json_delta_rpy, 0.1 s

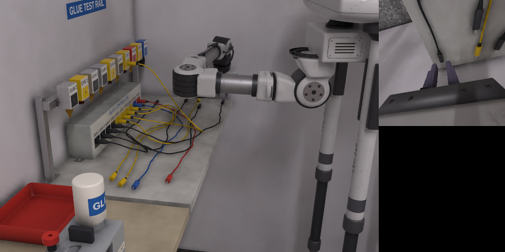R 462 -462 49, -7 -38 -92, 98 -20 1, 21. Base. Camera 588 1285 573, 1 -93 -36, -100 0 -1

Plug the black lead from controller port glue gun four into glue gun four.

{"arm": {"position": {"x": 0.1, "y": 0.0, "z": -3.9}}}
